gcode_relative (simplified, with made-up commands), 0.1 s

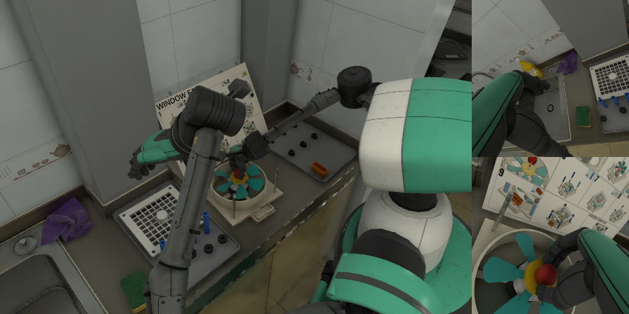R 507 -218 875, -1 1 -100, 77 -63 -1, 31, tips 15 23 125, 24 69 126, 7 69 125, -10 43 56, -22 42 51. L 424 173 1247, 0 0 -100, -100 0 0, 96, tips 15 12 123, 21 -106 124, 4 -106 125, -13 -107 122, -28 -104 102. Base. Camera 110 507 1719, 36 -63 -69, -87 -49 1

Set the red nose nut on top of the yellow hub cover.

T1 G91 G1 X-0.5 Y0.0 Z0.2 A-0.2 B-0.1 C11.4 S34.6
T1 M100 (ring) 0.1 -0.6 1.0
